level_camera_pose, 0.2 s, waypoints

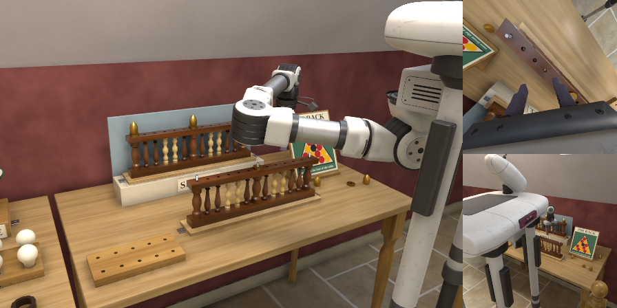R 179 420 1179, -1 100 0, -3 0 -100, 50. Base. Camera 635, 1 36 93, 100 -3 0
R545605545499600500497500400050 B500500500

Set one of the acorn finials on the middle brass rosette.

R556605554500600500468500405050
